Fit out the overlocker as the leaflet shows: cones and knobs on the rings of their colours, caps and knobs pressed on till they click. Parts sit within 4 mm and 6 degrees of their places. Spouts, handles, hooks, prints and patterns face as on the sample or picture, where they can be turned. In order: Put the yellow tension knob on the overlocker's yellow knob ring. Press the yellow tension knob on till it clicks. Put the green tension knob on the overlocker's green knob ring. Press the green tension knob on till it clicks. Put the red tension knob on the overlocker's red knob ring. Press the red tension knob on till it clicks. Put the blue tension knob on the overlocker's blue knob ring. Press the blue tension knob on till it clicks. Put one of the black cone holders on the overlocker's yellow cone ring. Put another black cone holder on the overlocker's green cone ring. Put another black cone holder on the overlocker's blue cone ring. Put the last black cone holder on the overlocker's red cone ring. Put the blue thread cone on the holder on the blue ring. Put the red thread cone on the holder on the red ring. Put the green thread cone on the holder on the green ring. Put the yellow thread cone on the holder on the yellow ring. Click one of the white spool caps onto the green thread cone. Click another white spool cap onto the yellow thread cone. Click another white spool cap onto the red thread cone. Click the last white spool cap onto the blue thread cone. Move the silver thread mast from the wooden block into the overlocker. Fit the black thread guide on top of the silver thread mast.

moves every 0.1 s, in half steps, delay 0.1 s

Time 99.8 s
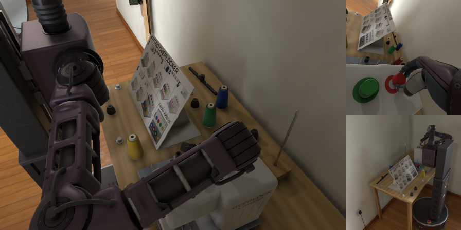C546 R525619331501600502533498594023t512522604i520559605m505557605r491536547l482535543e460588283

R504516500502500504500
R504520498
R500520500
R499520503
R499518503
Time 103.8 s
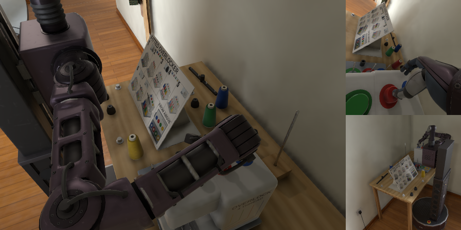C546 R527621338500600504534496594047t512509605i520569605m505568605r492534556l482533550e465587284

R499476498506502499500
R491466487504508495500t500501500
R477466465500518496500t499498499
R465474442497526495500
R460478428497532495500
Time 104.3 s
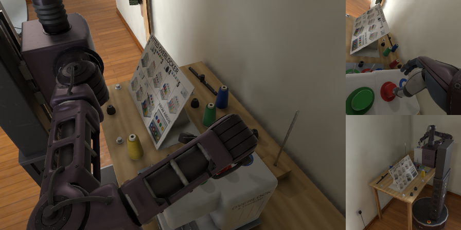C546 R525615333503600506541494591045t513511605i520569605m505568605r492534556l482533550e460587283

R459480422495536496500t500499500e409490493
R458476420494536497500t500499500
R460474424494534497500
R461472425494534497500e418462511
R466474434495532498500e428456513
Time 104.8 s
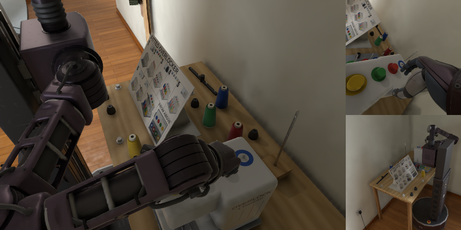C546 R515609312508600501566494574046t512510605i520569605m505568605r492534556l482533550e438586282

R473480449495524498500
R483488468497516499500
R494494485
hold
hold
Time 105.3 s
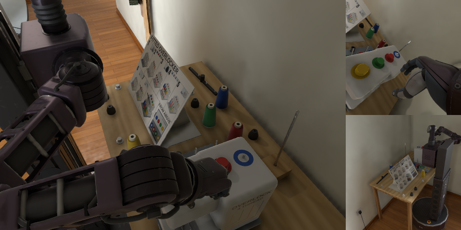C546 R510605302509600497577495563047t512510605i520569605m505568605r492534556l482533550e426580284

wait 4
R502500504
hold
R502500504
hold
hold
B499500502
B498501510
B496502521
